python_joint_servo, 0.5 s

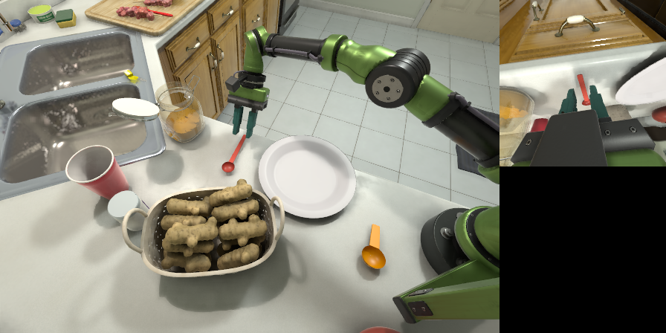R joints -26 72 0 34 -6 106 29, 462 340 38, -38 33 -86, -65 -76 1, 28. Camera 46 476 533, 51 -19 -84, -35 -94 0
arm.servo_j([-0.457, 1.255, 0.005, 0.597, -0.108, 1.843, 0.512])
arm.gripper.move(0.028)

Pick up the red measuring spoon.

arm.servo_j([-0.464, 1.270, 0.011, 0.630, -0.077, 1.765, 0.540])
